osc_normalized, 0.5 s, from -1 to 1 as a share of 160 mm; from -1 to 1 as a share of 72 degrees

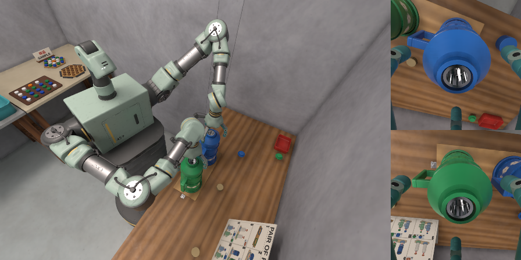R 361 146 279, 0 0 -100, 16 99 0, 126, tips 0 -72 147, 62 35 147, -62 36 147. L 313 347 274, 0 0 -100, -90 43 0, 126, tips 0 72 147, 62 -36 147, -61 -35 146. Base. Camera 645 -158 1025, -42 47 -78, 71 70 4

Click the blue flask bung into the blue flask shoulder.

[-0.072, -0.433, 0.011, -0.003, 0.000, 0.024, -0.79, 0.000, 0.000, 0.000, 0.000, 0.000, 0.000, 0.000, 0.000, 0.000, 0.301, -0.079, 0.054, 0.000, -0.002, 0.125, -0.78, 0.000, 0.000, 0.000, 0.000, 0.000, 0.000, 0.000, 0.000, 0.000, -0.001, 0.002, 0.000]
